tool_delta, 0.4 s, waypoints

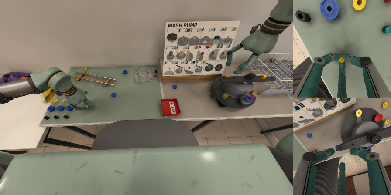R 415 307 363, 2 100 -1, 66 -2 -75, 45, tips 0 -30 146, 26 16 147, -26 15 146. L -365 531 273, 0 100 -1, -35 0 94, 11, tips 0 13 146, 12 -7 146, -12 -7 146. Base. Camera 558, 0 85 53, 100 0 0

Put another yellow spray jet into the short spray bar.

R500500500500500500501t500500500i500500500m500500500 L446509445500500498489t500493497i491505495m509505495 B500500500
